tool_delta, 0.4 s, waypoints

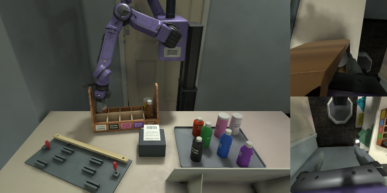R -130 219 1340, 0 100 0, 13 0 -99, 94. L -250 548 856, -15 99 3, 15 0 99, 51. Base. Camera 640, 0 49 87, 100 1 0

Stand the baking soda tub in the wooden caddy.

R500500500500500498500 L500500500501500499516 B500500500
